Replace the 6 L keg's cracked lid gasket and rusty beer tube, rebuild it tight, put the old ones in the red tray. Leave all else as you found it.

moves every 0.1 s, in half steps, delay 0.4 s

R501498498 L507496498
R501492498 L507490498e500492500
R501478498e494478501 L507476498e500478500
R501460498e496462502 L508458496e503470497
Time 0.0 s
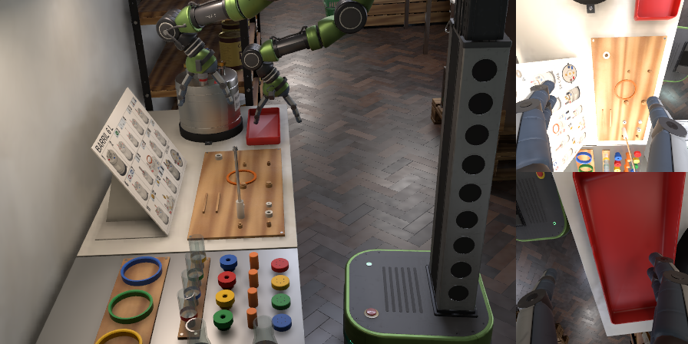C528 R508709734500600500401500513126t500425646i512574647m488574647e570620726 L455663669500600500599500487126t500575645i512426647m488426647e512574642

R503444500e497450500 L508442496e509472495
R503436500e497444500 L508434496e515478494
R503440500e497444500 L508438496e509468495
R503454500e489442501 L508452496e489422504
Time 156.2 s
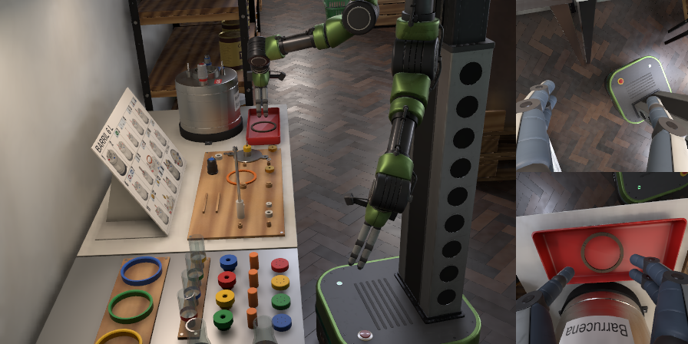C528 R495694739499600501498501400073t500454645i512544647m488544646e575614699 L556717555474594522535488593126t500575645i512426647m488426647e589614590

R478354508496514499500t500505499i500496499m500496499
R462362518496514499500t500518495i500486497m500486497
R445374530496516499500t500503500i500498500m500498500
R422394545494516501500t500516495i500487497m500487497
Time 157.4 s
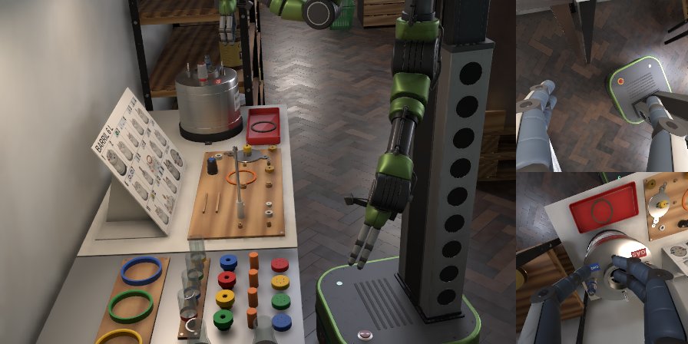C528 R469641753499600495477495403031t500475645i512524646m488524646e546611709 L556717555474594522535488593126t500575645i512426647m488426647e589614590

R471580520500534503500
R493570505500542503500
R501550498500548503500
R504530498502550501500
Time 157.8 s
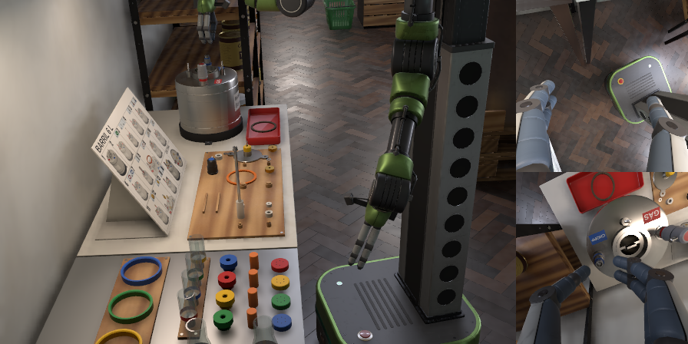C528 R450646765499600493469493405032t500475645i512524646m488524646e524601719 L556717555474594522535488593126t500575645i512426647m488426647e589614590

R504522498500550500500
R503528500500544500500
R503534500500536500500
R503538500500522500500
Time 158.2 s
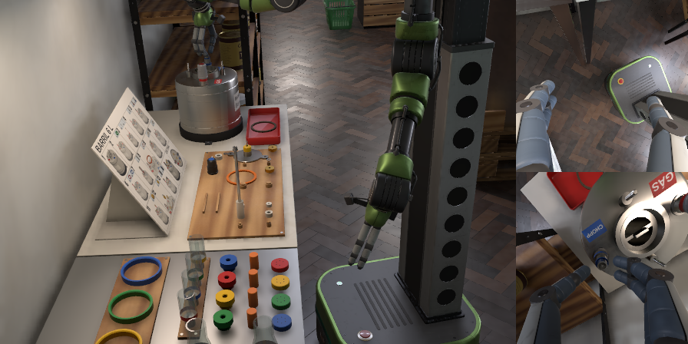C528 R449655765496600494446493416032t500475645i512524646m488524646e521599720 L556717555474594522535488593126t500575645i512426647m488426647e589614590

R504534498
R501522498
hold
R501502498
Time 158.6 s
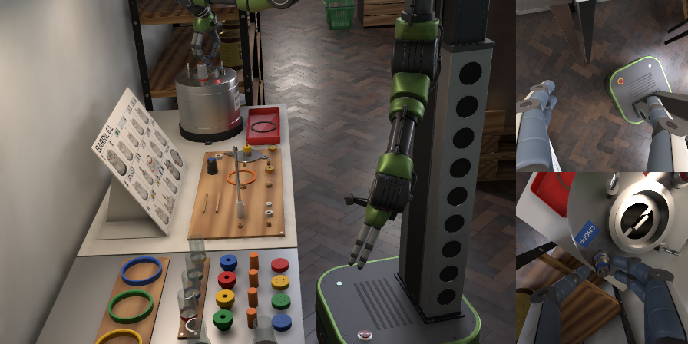C528 R449661765495600495429493430032t500475645i512524646m488524646e519597722 L556717555474594522535488593126t500575645i512426647m488426647e589614590

hold
hold
R503500500t500505500i500496500m500496500
R503502500
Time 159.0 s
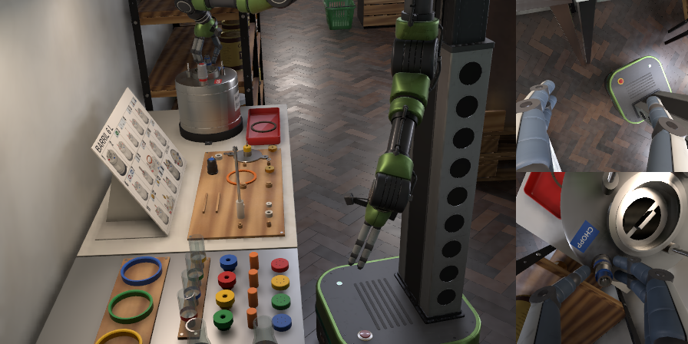C528 R449664765495600495428493431032t500475645i512524646m488524646e518597722 L556717555474594522535488593126t500575645i512426647m488426647e589614590

Rt500505500i500496500m500496500
Rt500505500i500496500m500496500
Rt500505500i500496500m500496500
Rt500501500i500496500m500496500
Rt500499500i500501500m500496500
Rt500502499i500499500m500499500
